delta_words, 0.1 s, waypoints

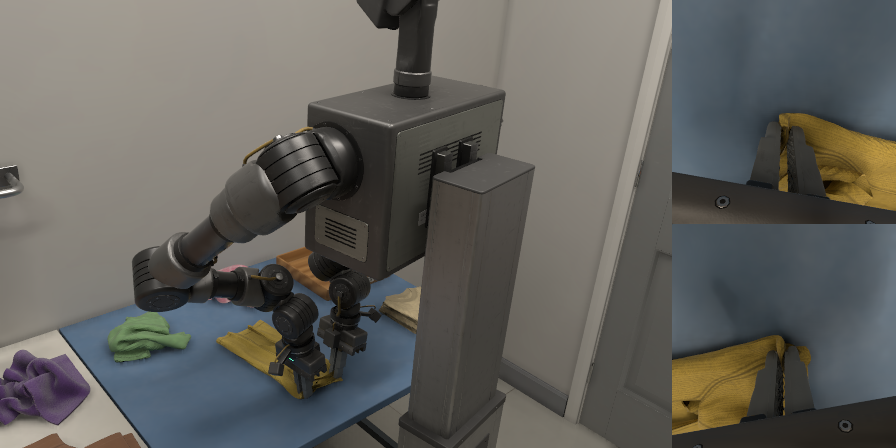R 36 938 1240, -11 99 -12, 72 0 -70, 4. L -33 938 1169, 10 99 11, -72 0 70, 8. Base. Camera 1755, 2 41 91, 100 -4 0

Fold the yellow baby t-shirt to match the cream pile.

R left 1 down 3 away 1 tipaway 0 close 4 L down 3 near 1 tipaway 0 open 1 B500500500
